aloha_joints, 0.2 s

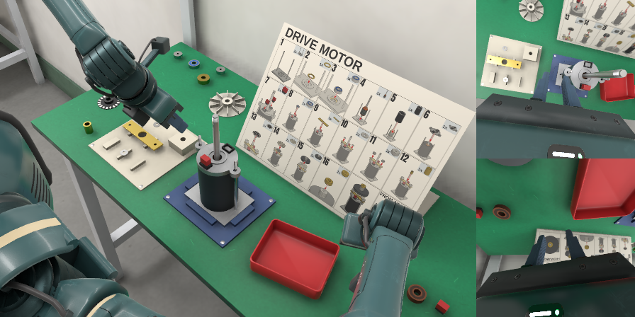R joints 106 71 -119 95 -79 48 -12, 524 -377 886, 40 25 -88, -50 86 2, 39. L joints 122 15 -109 119 -97 74 105, 413 9 993, 49 1 -87, 2 -100 0, 26. Torso joints 348. Base. Camera 39 -546 1587, 48 49 -73, 72 -70 0
[2.124, 0.258, -1.896, 2.070, -1.692, 1.285, 1.841, 0.23, 1.845, 1.247, -2.084, 1.651, -1.377, 0.835, -0.210, 0.35, 0.348, 0.000, 0.000, 0.000]

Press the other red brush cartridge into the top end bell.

[2.114, 0.385, -1.966, 2.125, -1.795, 1.244, 1.798, 0.23, 1.832, 1.200, -2.092, 1.483, -1.388, 0.931, -0.097, 0.26, 0.348, 0.000, 0.000, 0.000]
